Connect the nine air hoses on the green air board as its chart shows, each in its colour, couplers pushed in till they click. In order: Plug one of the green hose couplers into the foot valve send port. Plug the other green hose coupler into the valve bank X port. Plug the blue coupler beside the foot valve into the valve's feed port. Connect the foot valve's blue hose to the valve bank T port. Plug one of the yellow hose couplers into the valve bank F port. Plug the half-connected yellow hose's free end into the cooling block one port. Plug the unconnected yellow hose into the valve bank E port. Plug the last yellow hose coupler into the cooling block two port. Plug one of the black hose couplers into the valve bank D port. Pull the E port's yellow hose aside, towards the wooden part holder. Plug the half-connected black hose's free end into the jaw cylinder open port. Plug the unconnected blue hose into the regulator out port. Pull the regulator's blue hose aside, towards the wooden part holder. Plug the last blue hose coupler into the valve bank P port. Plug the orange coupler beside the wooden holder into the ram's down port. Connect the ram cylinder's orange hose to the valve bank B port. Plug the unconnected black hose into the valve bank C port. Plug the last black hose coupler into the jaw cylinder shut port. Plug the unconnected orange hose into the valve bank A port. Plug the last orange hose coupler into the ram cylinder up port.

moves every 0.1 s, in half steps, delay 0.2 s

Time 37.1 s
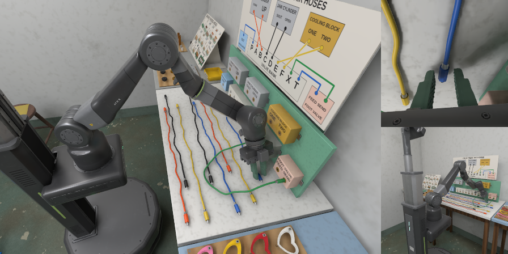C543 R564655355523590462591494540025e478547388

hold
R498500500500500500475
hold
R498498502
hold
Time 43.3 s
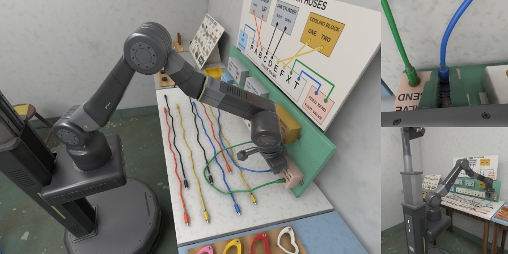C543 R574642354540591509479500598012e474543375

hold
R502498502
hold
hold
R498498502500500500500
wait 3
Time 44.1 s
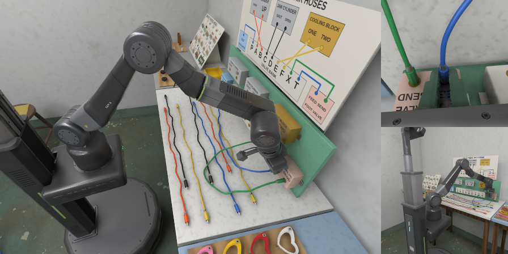C543 R574642354541591509479500598012e473542375

hold
hold
hold
hold
R498498502500500500513
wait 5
R496492499
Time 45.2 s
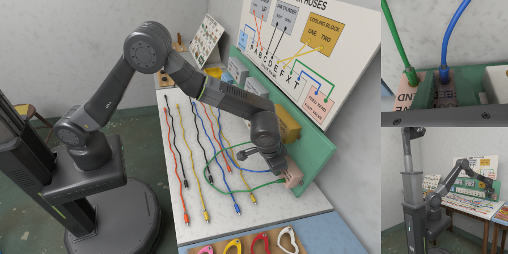C543 R574642354541591509479500598025e473542375

R490472500501496496500
R478454508501490496500
R465448538498478498500
R459454572498468498500
R457472596498464498500
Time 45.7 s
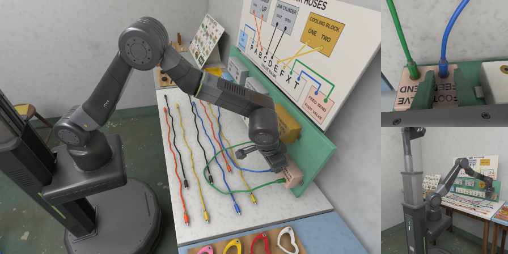C543 R571636356542590511474500597025e468537376

R459488606498466500500
R462500611498466500500
R466504612498466500500
R466506612498466500500
R466504612498466498500
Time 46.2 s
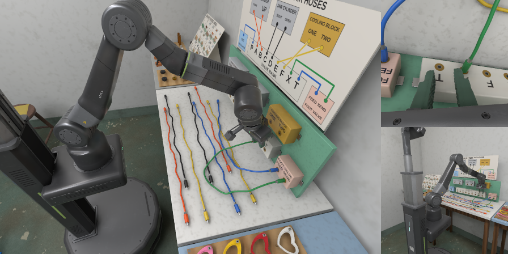C543 R561631382538590522445503583025e460530386

R464506611500466498500
R466506610500466500500
R466506610500466500500
R466506612500466498500
R466506612500468498500
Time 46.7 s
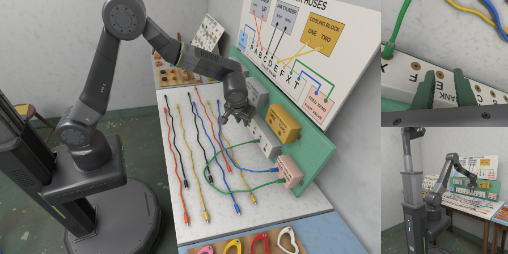C543 R552633413530590532421504561025e457529396

R466506610498468498500
R467506608498468498500
R466508610500470498500
R468510610500470500500
R469514606500470500500
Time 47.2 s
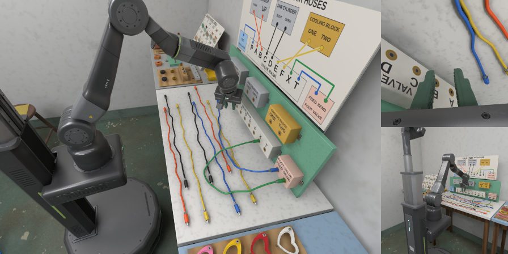C543 R544636443521590539407507535025e455530408

R473520595500472498500
R478526581502476498500
R486528558502482498500
R494526535500488500500
R497514516
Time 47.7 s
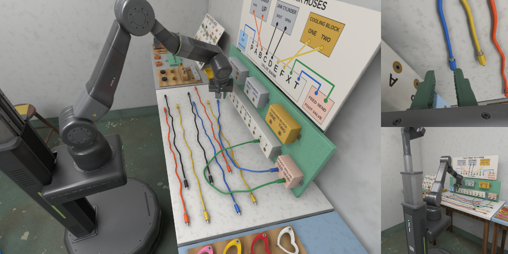C543 R537642469511590543401508511025e457536420

hold
hold
hold
hold
hold
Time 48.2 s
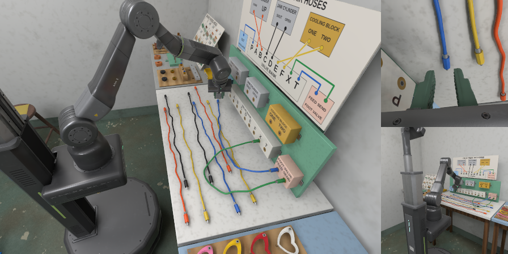C543 R536644472510590543401508507025e458537421

R498498498
hold
R498498498
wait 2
R499514506500498500500
R500530514500496500500
R501536516502496502500
R502530514
R500524510
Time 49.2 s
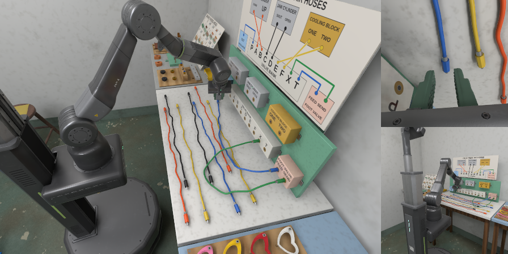C543 R536649474509590543400507505025e461541423

R499516508
R499512506
R499510504
R499506504
R498504502
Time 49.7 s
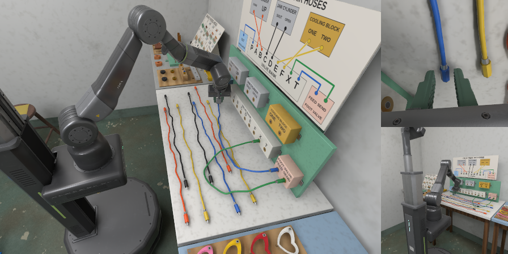C543 R537654476508590544400506505025e463544426

hold
hold
R500498500500500500475
hold
hold
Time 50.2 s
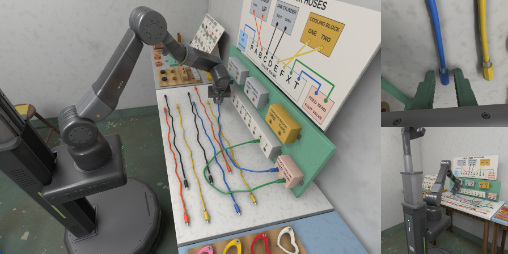C543 R537656477508590544400506505025e464544426

hold
hold
hold
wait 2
R496476497500502500500
R493450493498506500500
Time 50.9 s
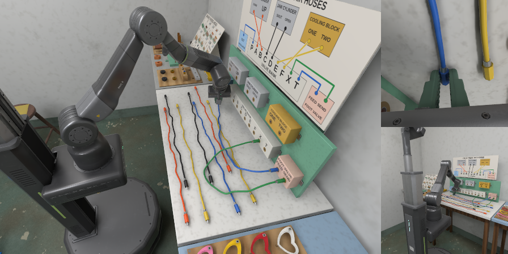C543 R537656477508590544400506505012e464544426

R488424486498512500500
R485410479498518500500
R485404467496522501500
R485406457496526501500
R488412443498528502500
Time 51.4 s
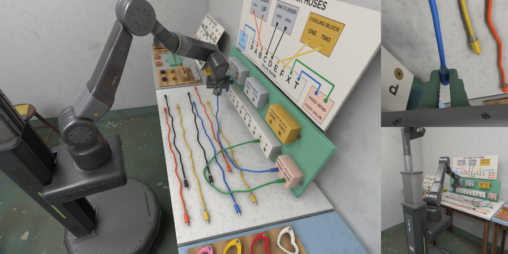C543 R534636473513591540402507518012e453533420

R492418430498528502500
R498432416497528504500
R502444409497528504500
R505456403498526502500
R506462399498524502500
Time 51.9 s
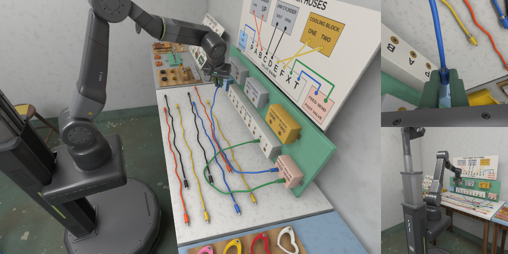C543 R533616453521592534410505543012e440522408

R508468396497526504500
R510474394497526504500
R512478395495526503500
R513480393495526505500
R515486393495528505500
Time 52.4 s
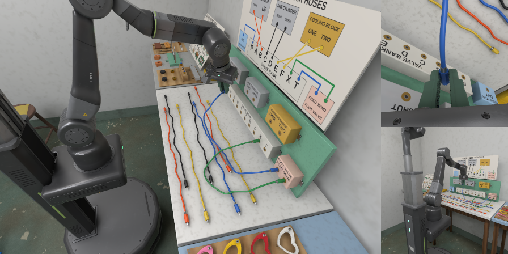C543 R536608425526593526422504563012e435517398

R517492393497530506500
R519502394497530506500
R520514396497530506500
R523532403497528506500
R528546411500528502500
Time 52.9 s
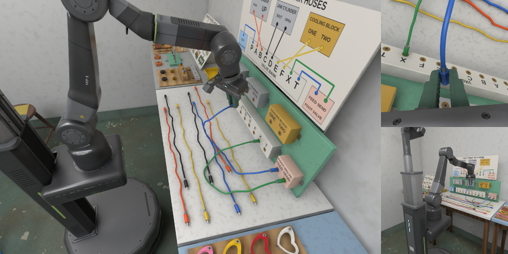C543 R541608396527595517442502582012e439518390

R531564426502528498500
R531576438503528494500
R533584453504526490500
R534588467504526487500
R539582485505522485500
